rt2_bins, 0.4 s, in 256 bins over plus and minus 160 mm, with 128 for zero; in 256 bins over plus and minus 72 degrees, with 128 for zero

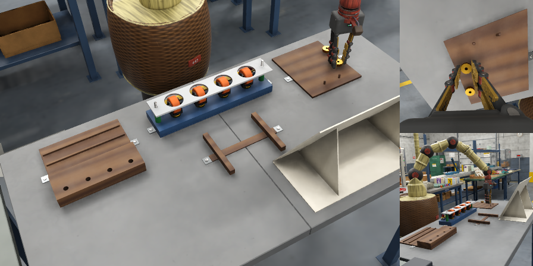R 624 280 33, 1 0 -100, -52 -86 0, 27. Camera 1237 -832 992, -53 43 -73, 67 74 -5

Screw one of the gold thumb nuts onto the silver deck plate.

0 126 123 141 128 128 128 208
